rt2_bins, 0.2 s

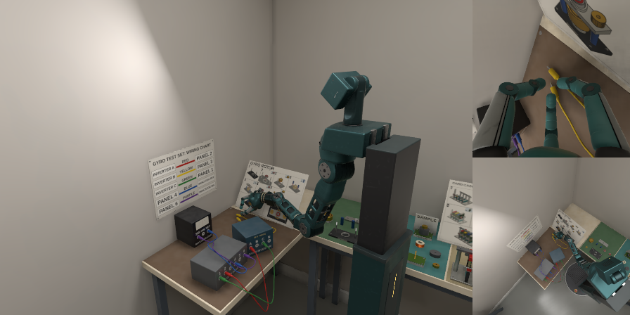R 658 -44 49, 66 28 -70, -72 -3 -70, 23, tips 0 -20 152, 17 10 153, -17 10 152. Base. Camera -456 960 867, 72 -62 -31, -67 -75 -4

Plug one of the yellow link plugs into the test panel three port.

0 129 128 127 128 128 128 214 128 128 128 128 128 128 128 128 128 128 128 128
